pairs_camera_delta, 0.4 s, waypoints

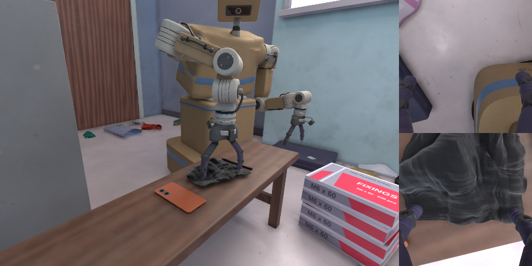R 70 110 641, -1 96 29, 89 -12 43, 113, tips 0 -65 146, 0 65 147. L 517 41 1147, -4 94 34, -85 15 -51, 126, tips 0 75 146, 0 -74 147. Camera 646, 1 -96 -29

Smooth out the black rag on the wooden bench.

R: position x=+0 y=+3 z=+1 rotation rx=-0.2 ry=+0.0 rz=-0.1 grip=+1 thumb thumb_x=+0 thumb_y=+0 thumb_z=+0 index index_x=+0 index_y=+0 index_z=+0 | L: position x=+0 y=-1 z=+0 rotation rx=-0.2 ry=+0.0 rz=+0.0
